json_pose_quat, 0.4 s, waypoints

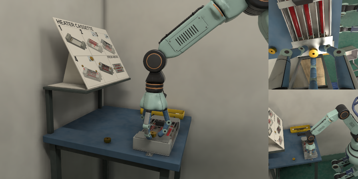R 445 91 69, 0 0 -100, -84 54 0, 36, tips 0 -25 147, 23 13 147, -22 13 147. Base. Camera 215 718 345, 43 -88 -18, -90 -44 3
{"arm": {"position": [0.445, 0.091, 0.069], "rotation": [0.002, 0.480, -0.877, -0.001], "gripper": 0.036, "thumb": [0.000, -0.025, 0.147], "index": [0.023, 0.013, 0.147], "middle": [-0.022, 0.013, 0.147]}, "base": [0.000, 0.000, 0.000]}

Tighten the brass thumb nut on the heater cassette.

{"arm": {"rotation": [0.003, 0.692, -0.722, -0.001], "gripper": 0.022, "thumb": [0.000, -0.020, 0.146], "index": [0.017, 0.010, 0.146], "middle": [-0.016, 0.009, 0.146]}}
